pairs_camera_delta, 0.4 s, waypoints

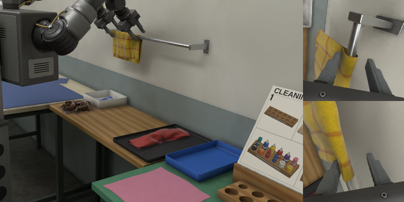R -63 -334 1781, 51 60 62, 60 -77 24, 47. L -201 -383 1943, 52 59 62, 59 -77 24, 46. Base. Camera 598, 5 -96 -27

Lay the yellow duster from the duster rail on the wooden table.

R: position x=+2 y=-1 z=+0 rotation rx=+0.4 ry=+0.2 rz=-0.3 grip=-2 | L: position x=+3 y=-3 z=+2 rotation rx=+0.6 ry=+0.1 rz=-0.3 | base forward=+0 left=+0 turn_left=+0.0
